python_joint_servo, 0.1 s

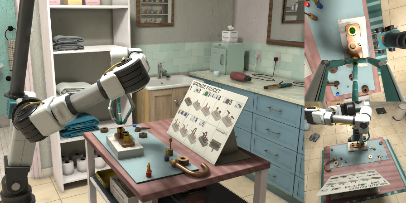R joints 132 31 -99 104 -63 91 112, 452 -29 122, 1 0 -100, -75 66 0, 14, tips 0 -13 198, 12 7 199, -13 7 199. Torso joints 191. Base. Camera -34 -1403 581, 41 88 -25, 91 -42 -1
arm.servo_j([2.308, 0.546, -1.726, 1.817, -1.108, 1.588, 1.963])
arm.gripper.move(0.014)
arm.move_thumb(0.000, -0.013, 0.198)
arm.move_index(0.012, 0.007, 0.199)
arm.move_middle(-0.013, 0.007, 0.199)
torso.move(0.191)
base.move(0.000, 0.000, 0.000)

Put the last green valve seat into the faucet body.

arm.servo_j([2.296, 0.549, -1.731, 1.833, -1.114, 1.578, 1.973])
arm.gripper.move(0.000)
arm.move_thumb(0.000, -0.004, 0.195)
arm.move_index(-0.001, 0.000, 0.194)
arm.move_middle(0.000, 0.000, 0.194)
